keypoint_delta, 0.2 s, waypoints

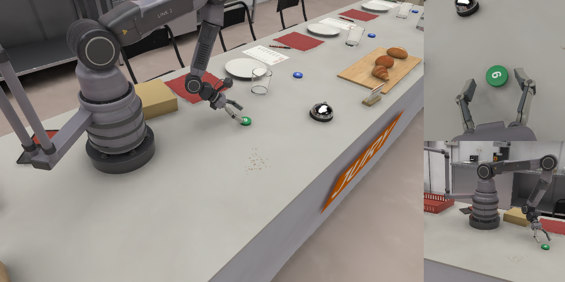R 109 552 772, 82 57 -4, -5 -1 -100, 65. Camera 590, 1 66 75, 100 -1 0

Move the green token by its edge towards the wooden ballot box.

R505506499500500500500500500
